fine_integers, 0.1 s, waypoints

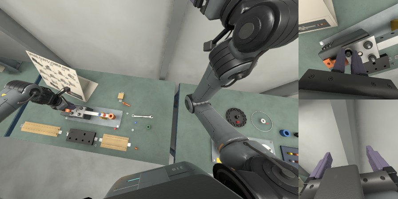R 538 -240 669, 99 0 -14, 0 -100 0, 94. L 489 475 150, 0 1 -100, -83 -55 0, 19. Base. Camera 211 -11 821, 30 -7 -95, -21 -98 0
53829,-24027,66859,23728,1,20571,9400,48861,47542,14964,-27634,14827,21,1900,0,0,0

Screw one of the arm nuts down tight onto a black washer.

53827,-24029,66856,23776,31,20500,9400,48890,47568,15031,-30415,7563,-88,1900,-41,-9,-2
